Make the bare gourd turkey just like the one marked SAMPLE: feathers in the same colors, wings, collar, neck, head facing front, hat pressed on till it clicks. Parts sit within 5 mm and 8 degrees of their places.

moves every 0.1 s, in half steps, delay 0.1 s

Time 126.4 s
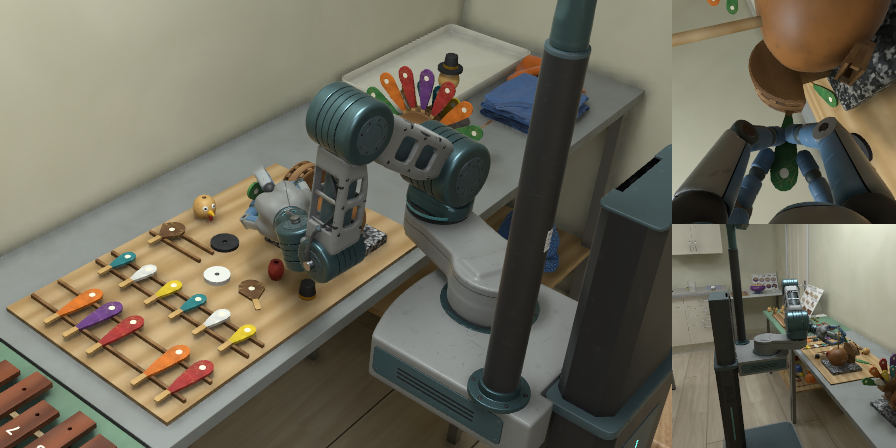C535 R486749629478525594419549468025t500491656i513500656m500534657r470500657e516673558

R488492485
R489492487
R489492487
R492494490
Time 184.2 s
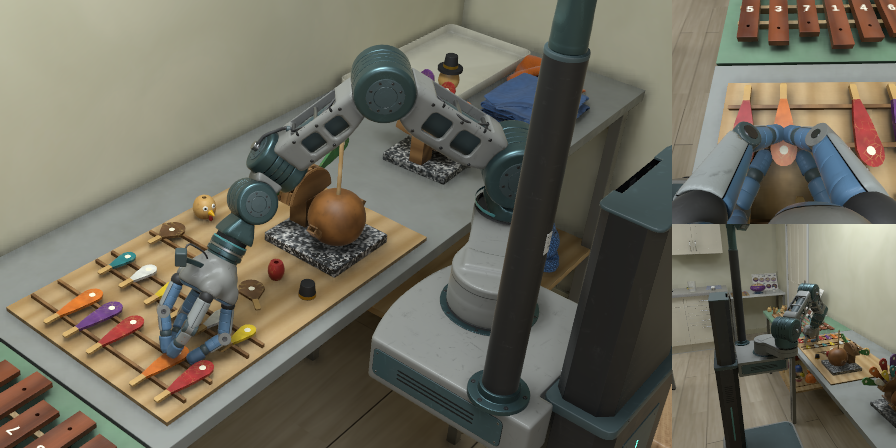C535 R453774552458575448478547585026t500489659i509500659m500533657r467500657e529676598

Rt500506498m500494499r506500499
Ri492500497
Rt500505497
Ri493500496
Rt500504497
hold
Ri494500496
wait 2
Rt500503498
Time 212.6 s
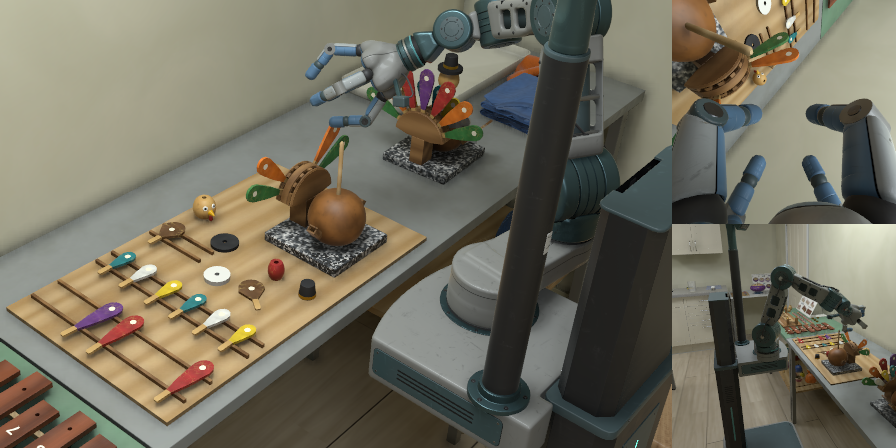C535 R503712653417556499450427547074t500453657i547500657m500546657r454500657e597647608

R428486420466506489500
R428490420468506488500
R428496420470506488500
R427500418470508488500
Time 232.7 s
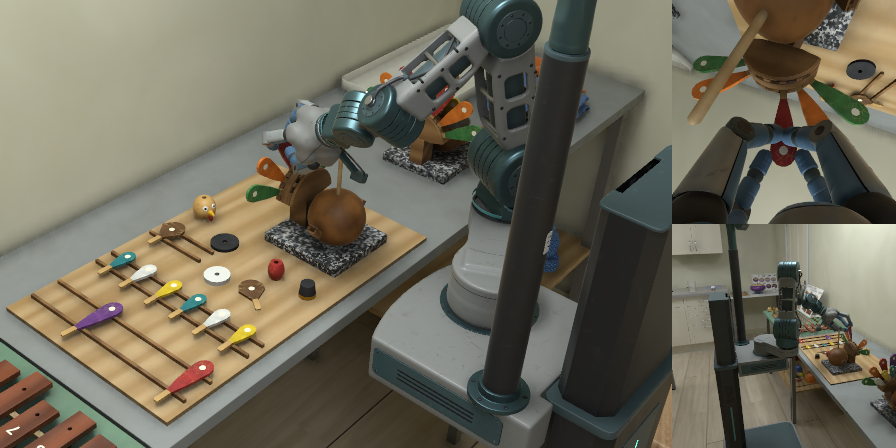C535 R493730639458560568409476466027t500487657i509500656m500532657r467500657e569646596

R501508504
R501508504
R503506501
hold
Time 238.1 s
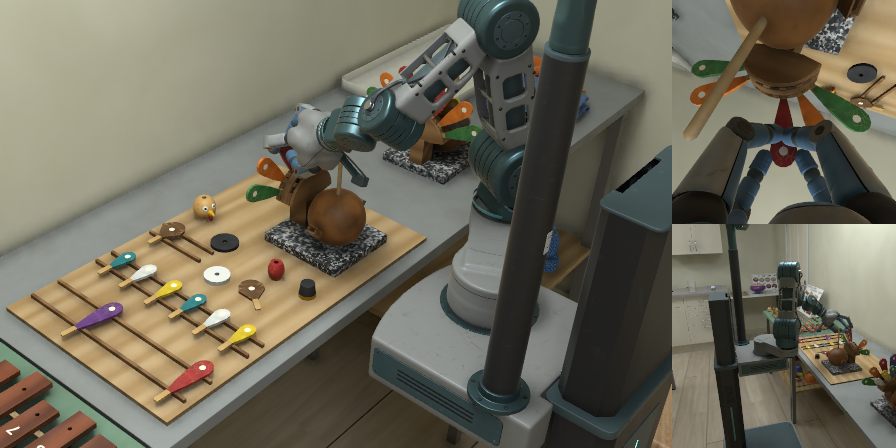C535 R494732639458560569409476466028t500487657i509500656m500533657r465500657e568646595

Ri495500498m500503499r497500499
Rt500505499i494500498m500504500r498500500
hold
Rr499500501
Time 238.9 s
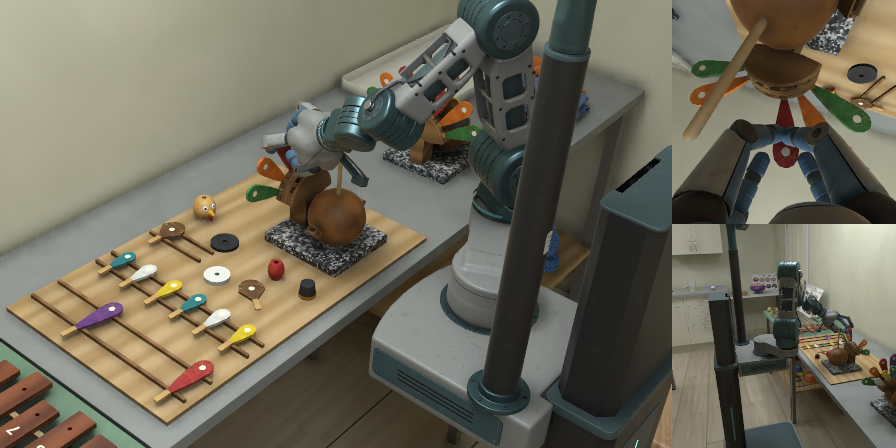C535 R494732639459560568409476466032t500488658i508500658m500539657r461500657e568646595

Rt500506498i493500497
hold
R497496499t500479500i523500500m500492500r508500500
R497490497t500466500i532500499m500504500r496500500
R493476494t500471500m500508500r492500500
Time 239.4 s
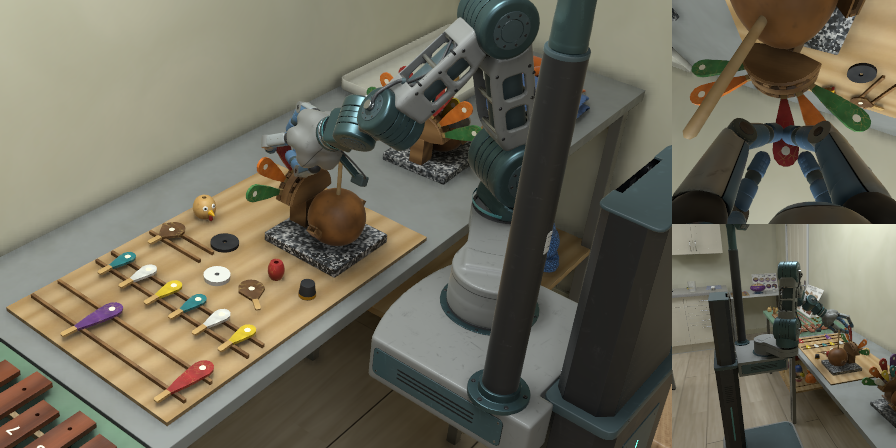C535 R493731639459560568409476466045t500472659i522500658m500536658r464500658e569646596

R489460487499500503500t500481499i525500500
R484452480488506509500t500490499i513500500
R469456467469510520500t500495499
R455474459456514525500t500499499
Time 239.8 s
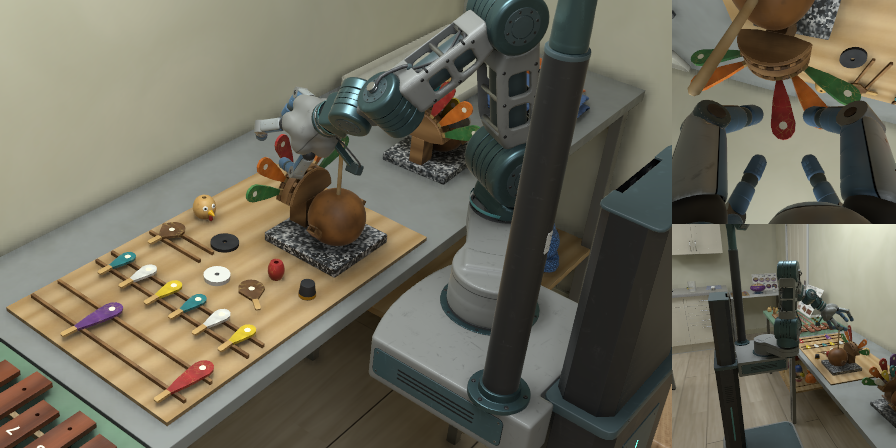C535 R489722634457564563410466472074t500453658i545500658m500546658r455500658e573645598

R450494450450516527500
R449512442449518525500t500501500
R450524438449520523500
R452532432450522520500
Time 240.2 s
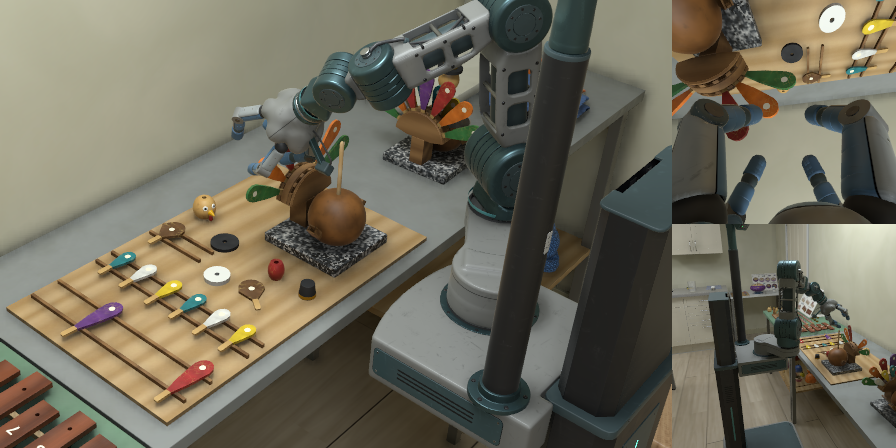C535 R478724622451576544416445501073t500454657i546500658m500546658r454500658e572645599

R455536429449522519500e478508493
R457538424446522515500e476510492
R462540420445522514500
R465542415446524509500
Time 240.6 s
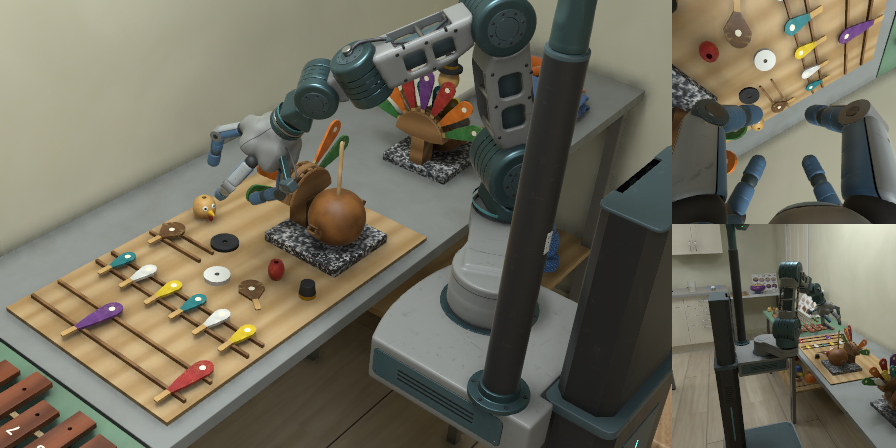C535 R470731607449582526425443532073t500454658i546500658m500546658r454500658e568646597

R470542411447524507500
R473540410446524505500
R479542408445524501500
R483542406446524498500
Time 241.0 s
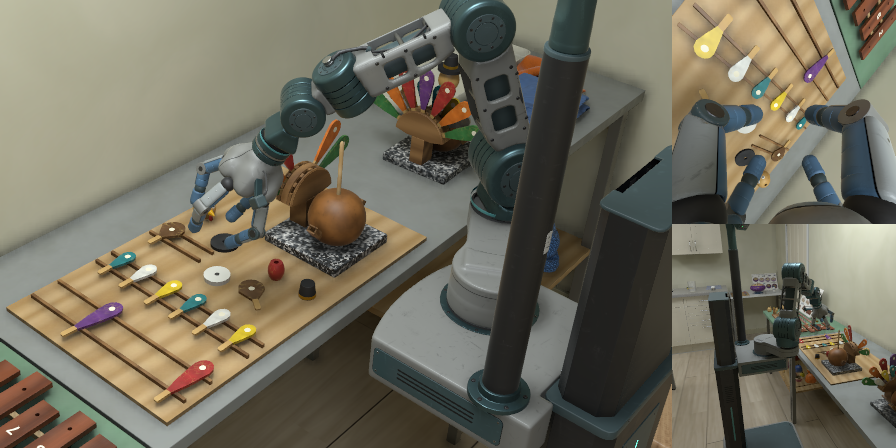C535 R464741585448586500437463568073t500454658i546500658m500546658r454500658e559649596

R486540403447526496500
R492540403446526492500
R495540404447524489500
R498542407447524488500
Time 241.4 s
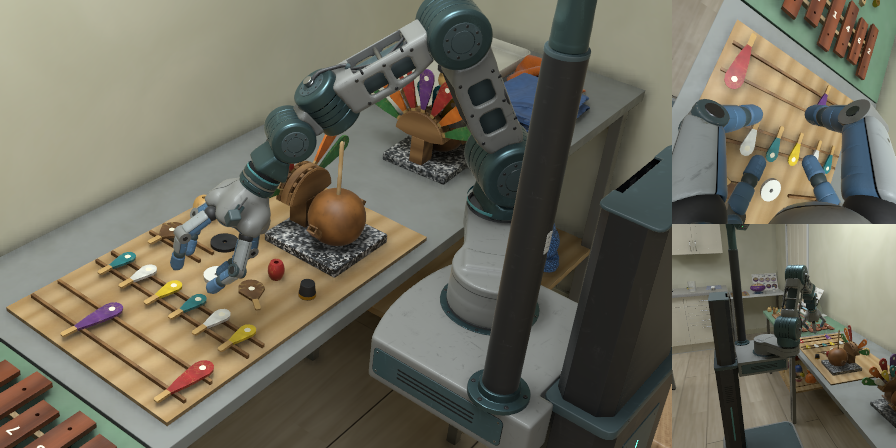C535 R461749564451584477452496588073t500454658i546500658m500546658r454500658e550652594

R503544409447524483500
R507552419448524481500e455536493
R508560433449522478500e446546498
R507564455457518482500e450548503
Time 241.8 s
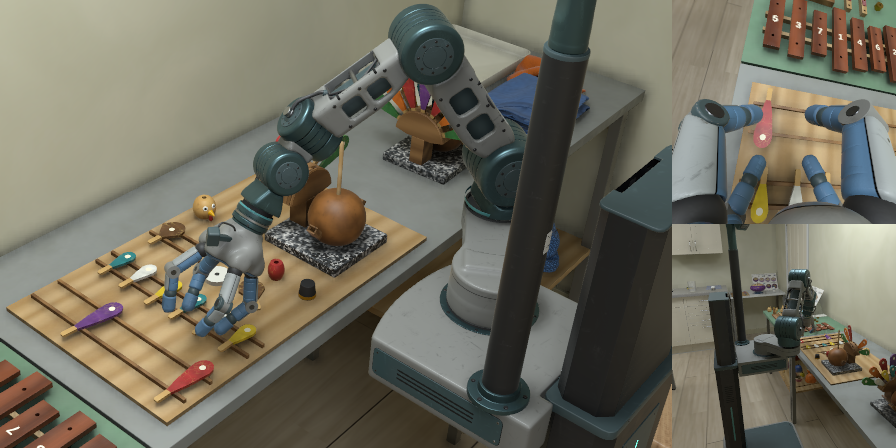C535 R463759546457578455470534589073t500454658i546500658m500546658r454500658e540659593

R503558478472512489500e455540504
R504542492487504494500e474528503
R504520499e488514502
hold
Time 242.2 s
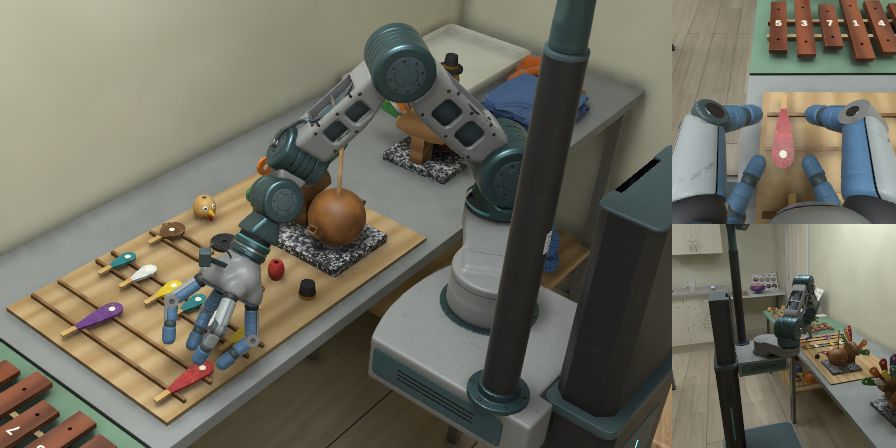C535 R463767543459575448477547585073t500454658i546500658m500546658r454500658e534665593

hold
hold
R500518500500502500500t500505500i494500500m500494500r505500500
R500534500500504500500
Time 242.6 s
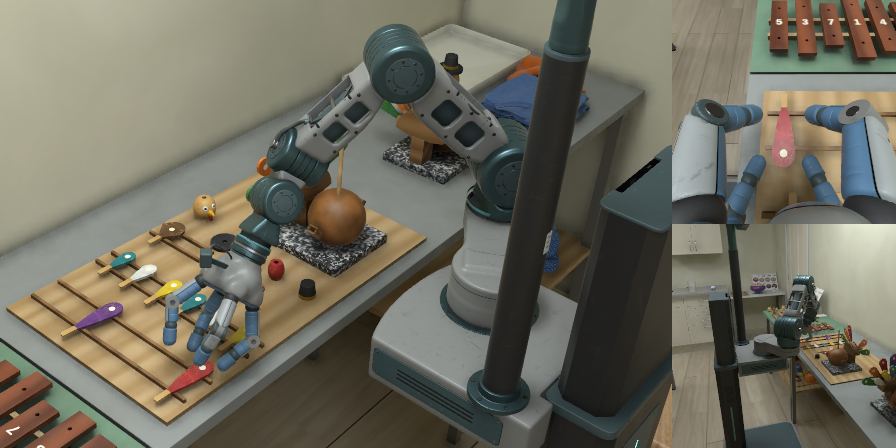C535 R463769543458575448477547585072t500455658i545500658m500545658r455500658e533666593

R500534500t500505500r505500500
R500522500t500505500i494500500m500494500r505500500
R501512502498502501500t500505500i494500500m500494500r505500500
Rt500505500m500494500r505500500
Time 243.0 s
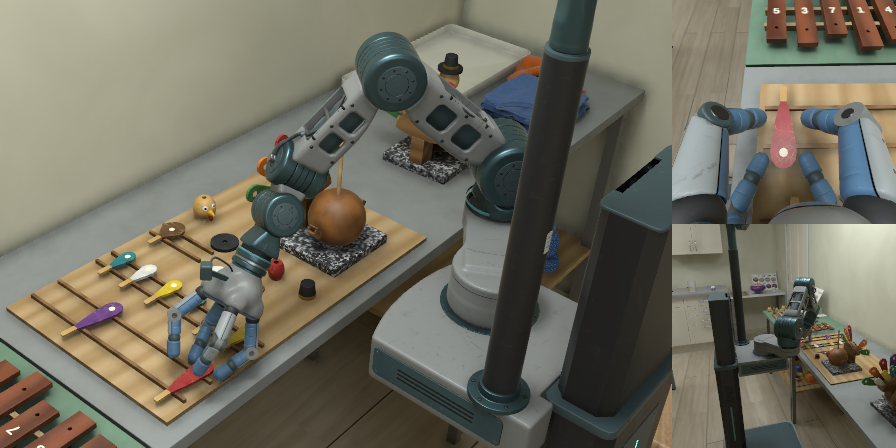C535 R463774543458574448479548585057t500462658i537500658m500538658r461500657e531669593

Rt500505500i494500500m500494500r504500500
Rt500505500i494500500m500495500r504500500
Rt500505500m500495500r504500501
Rt500505500i494500500m500500499r499500501
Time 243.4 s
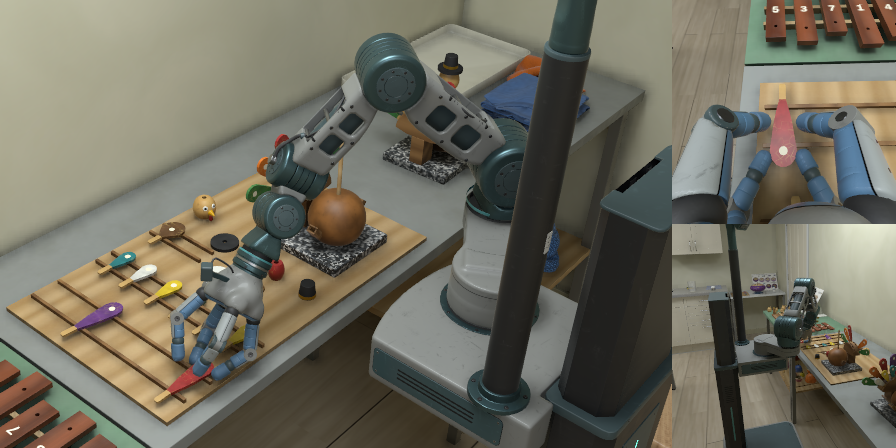C535 R463774543457574448479548585046t500468658i531500658m500532658r466500657e530669593

Rt500505500i494500500m500500499r498500500
Rt500505500
Rt500505500i494500500
Rt500505500i494500500m500500501
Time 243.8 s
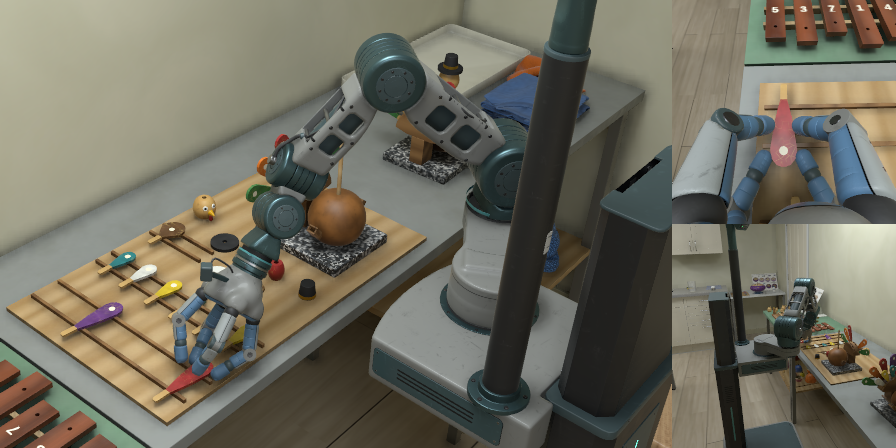C535 R463774543457574448479548585041t500474658i525500658m500533657r465500657e530669593

Rt500505500i494500500m500501500
Rt500505500i494500500
Rt500505500i494500500
Rt500505500i494500500
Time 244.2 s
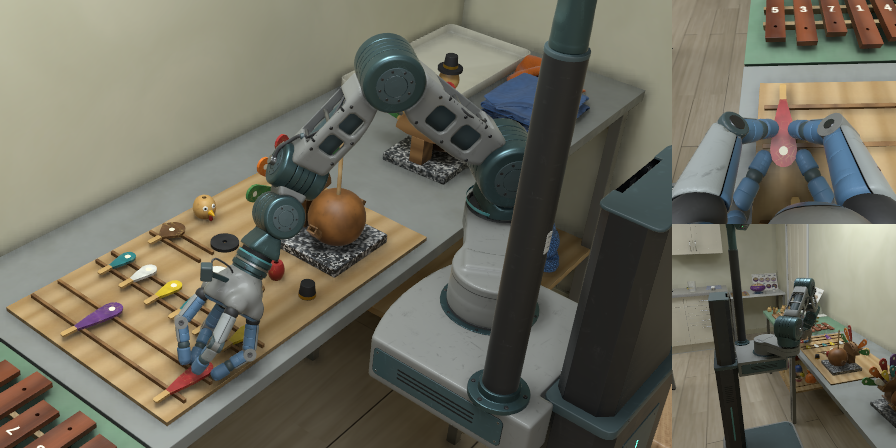C535 R463774543457574448479548585035t500480658i518500658m500534657r465500657e530669593

Rt500505500i494500500
Rt500505500i494500500
Rt500505500i494500500
Rt500506500i494500500
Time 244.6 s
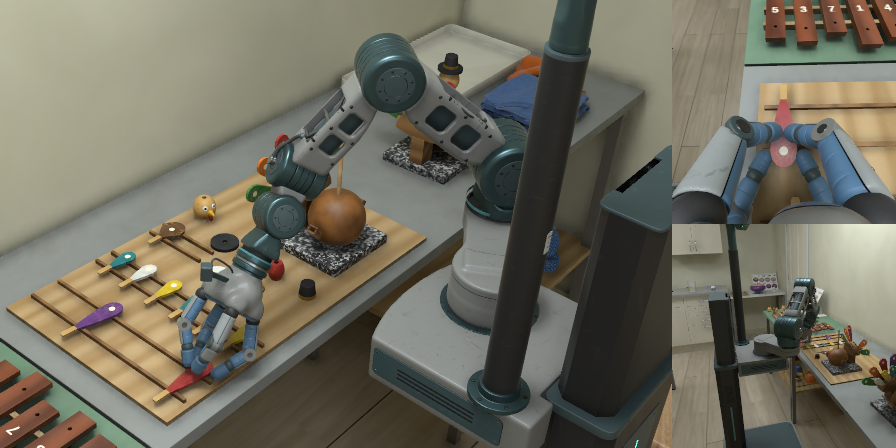C535 R463774543457574448479548585029t500486658i512500658m500534657r465500657e530669593

Rt500506500i494500500
Rt500506499i495500499
Rt500503498i496500498m500499500r500500501
Rt500504497i493500496m500496499r504500499
Rt500504497
Rt500505498i492500496m500495499r504500499
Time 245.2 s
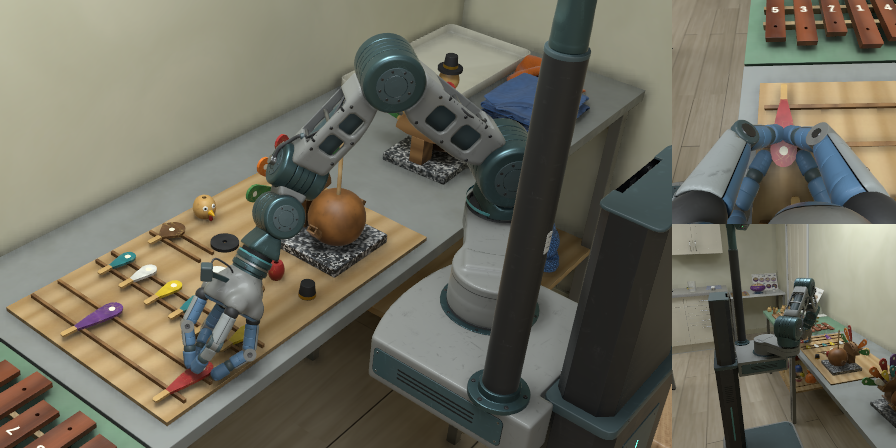C535 R463774543457574448479548585026t500488658i509500659m500533657r466500657e530669593

Ri493500496
Rt500504498
Ri494500497
hold
Ri494500497
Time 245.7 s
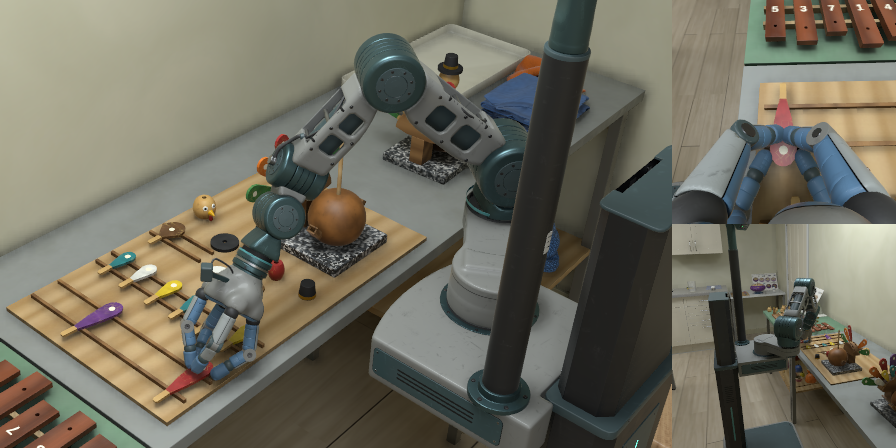C535 R463774543457574448479548585025t500488658i509500658m500532657r467500657e530669593

Rt500503498
Ri495500497
hold
Rt500503498
Ri495500497
hold
Rt500502498
R500492500i496500497
R500472500503498501500
R504448505508496505500
R514428520521488518500t500502499
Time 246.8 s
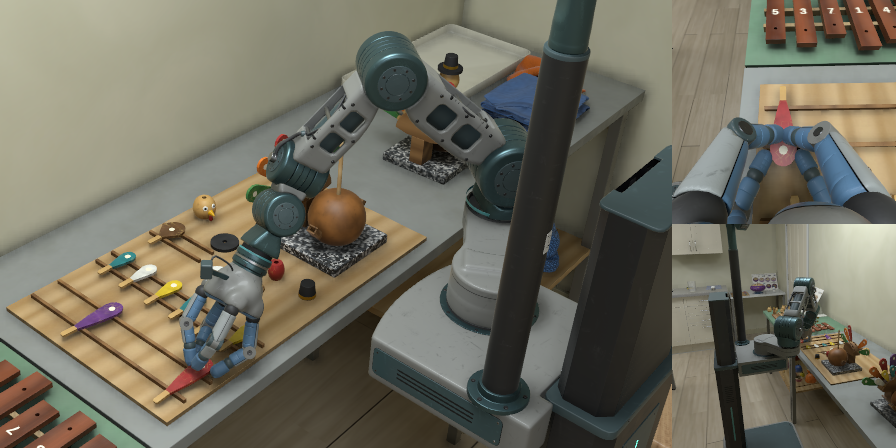C535 R463770544457574449478546586025t500488657i509500657m500532657r466500657e534665593

R524420538533482526500
R533422556536480529500
R537430567535482526500
R540436575535482521500
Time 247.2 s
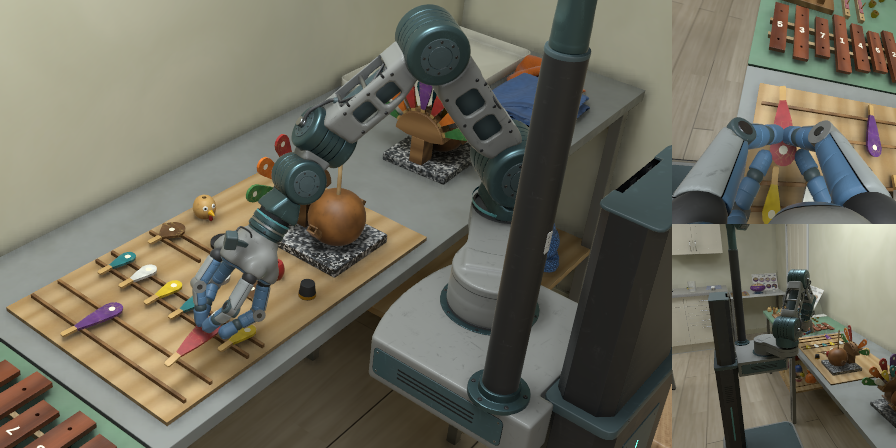C535 R468754553449576459461521589025t500488657i509500657m500532657r466500657e553653595

R541440577535482519500
R540446581534484517500t500501499i497500498
R542450585531486516500
R540452587531486514500
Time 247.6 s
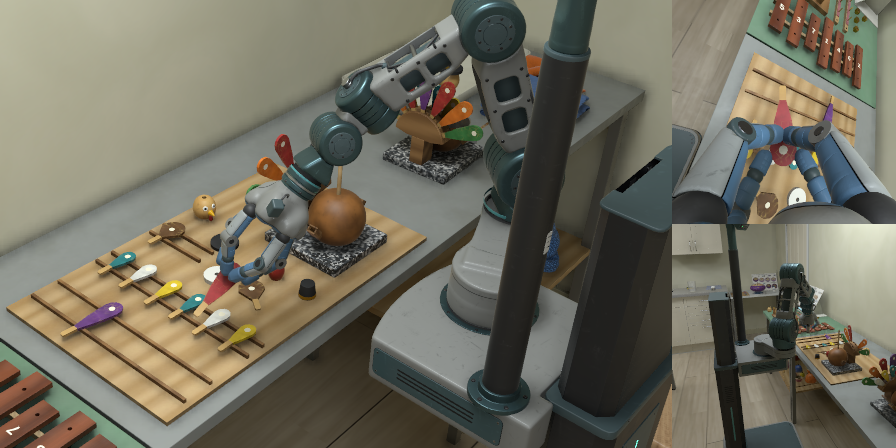C535 R477742570441576472449493586025t500487656i509500657m500532657r466500657e572646598

R540454587530486512500
R541456589532486512500
R542458591531486510500
R542460591531486510500
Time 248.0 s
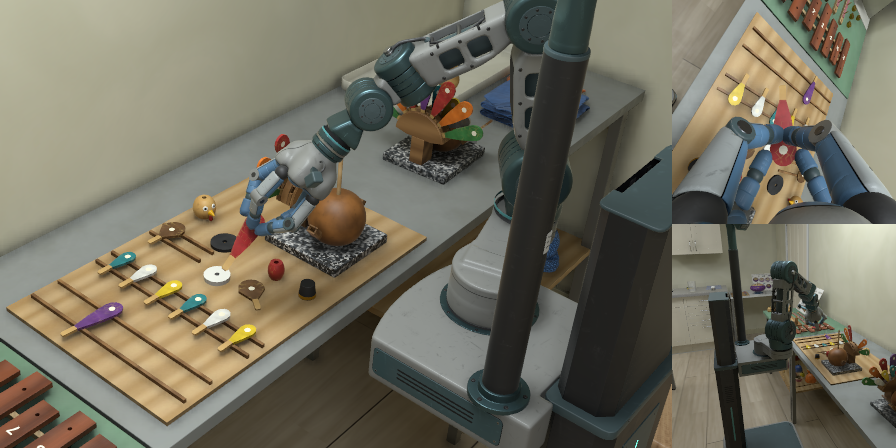C535 R485732589436575482442469576026t500487656i509500657m500532657r466500657e589644599

R540462592531488508500
R540464592531488508500
R538466593529488509500
R539468594530488506500
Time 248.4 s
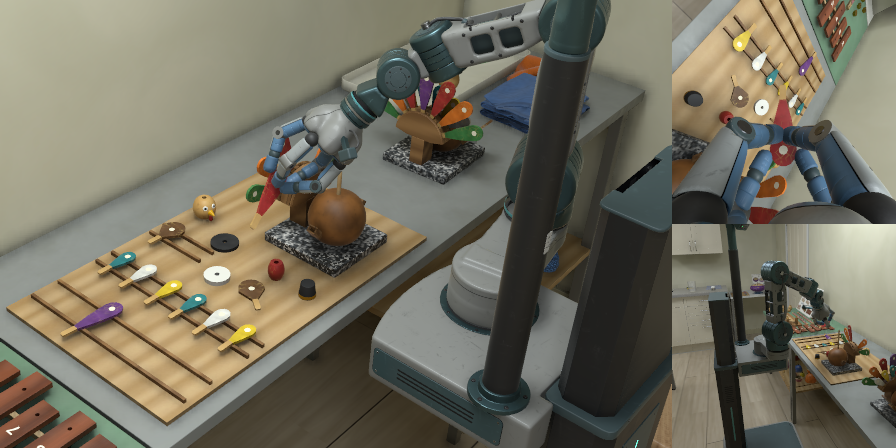C535 R494724608432573492439450561026t500487656i509500657m500532657r466500657e600644595

R539470594530488506500
R539472594532488505500
R539476596532490505500
R538480597533490503500
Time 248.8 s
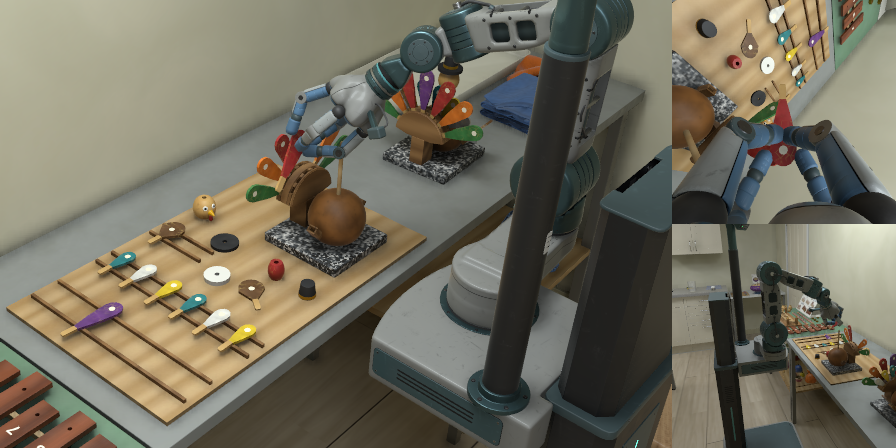C535 R502717629429570502437435542026t500487656i509500657m500532657r466500657e603644592

R538484599533488503500
R536490600535488502500t500501499
R535502596539488503500
R526522584548486502500
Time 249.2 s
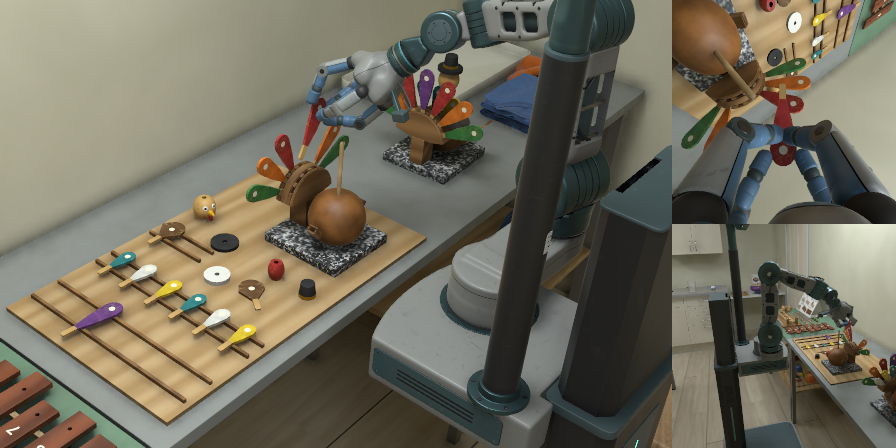C535 R509714650427567513436426519026t500487656i509500657m500532657r466500657e601644596

R518540566545488501500e497510527
R505548530532492499500t500501500
R496542501516498498500
R493524494506500500500
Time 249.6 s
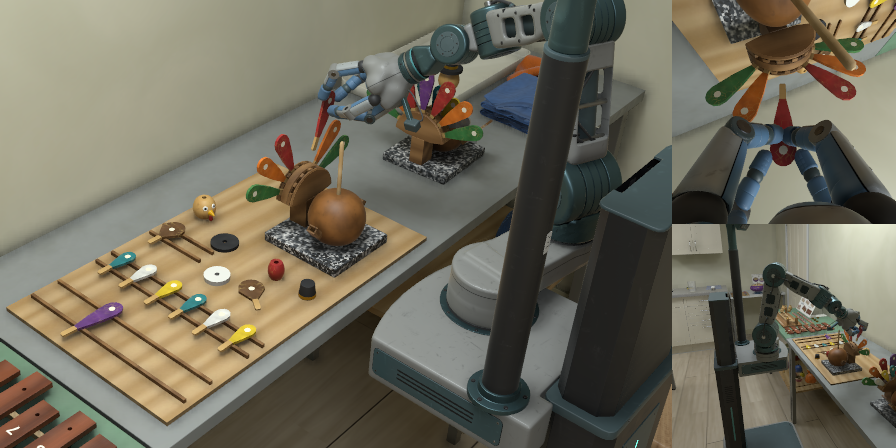C535 R512722661425561524436424493026t500487656i509500657m500532657r466500657e600646601

hold
hold
hold
hold
